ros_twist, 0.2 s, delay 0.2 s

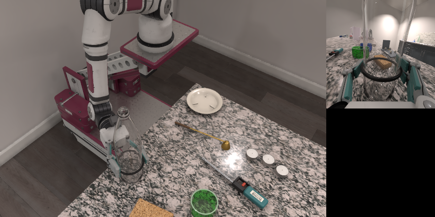R 619 -572 986, 93 -38 -3, -37 -92 10, 81. Camera 986 -895 1752, -41 54 -74, 79 61 0

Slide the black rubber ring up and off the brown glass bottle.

twist: {linear: {x: -0.001, y: 0.002, z: 0.003}, angular: {x: 0.13, y: -0.03, z: -0.02}}
gripper: {position: 0.070}
